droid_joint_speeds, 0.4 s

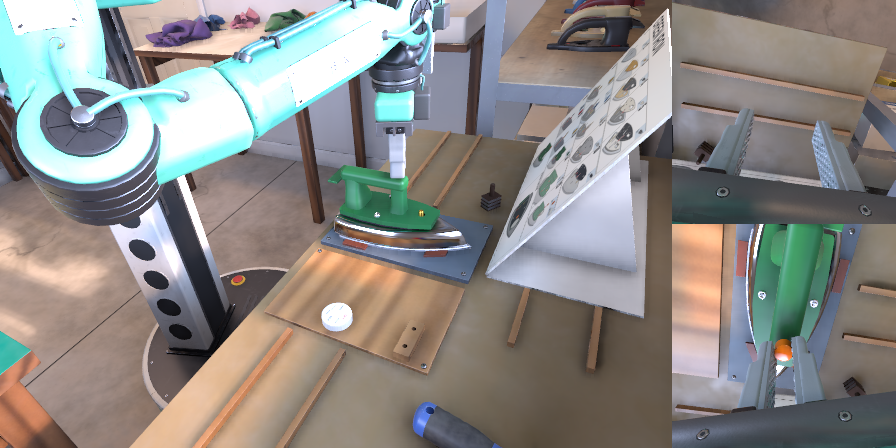R joints 34 41 -54 111 51 -97 54, 486 -211 932, -1 0 -100, 0 100 0, 14. L joints 91 20 -116 102 -95 65 -117, 517 45 987, -1 0 -100, 33 94 0, 50. Torso joints 802. Base. Camera 527 -794 1254, -20 79 -58, 98 17 -11

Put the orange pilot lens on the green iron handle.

[-0.01, 0.00, -0.01, -0.02, -0.01, 0.02, -0.01, 0.92, 0.00, 0.00, 0.00, 0.00, 0.00, 0.00, 0.00, 0.55, 0.000, 0.000, 0.000, 0.000]
